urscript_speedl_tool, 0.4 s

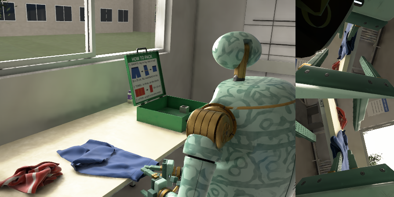R 13 660 1164, -98 1 19, 0 -100 1, 19. L 2 671 1093, -64 -1 77, 1 100 1, 99. Base. Camera 684, 1 27 96, 100 -3 0

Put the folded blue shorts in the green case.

speedl(in_tool([-0.020, -0.007, -0.084, -0.01, -0.10, 0.01]), a=5) # right
rq_move(123) # right
speedl(in_tool([0.000, 0.000, 0.000, 0.00, 0.00, 0.00]), a=5) # left
rq_move(26) # left
set_base([0.000, 0.000, 0.000])
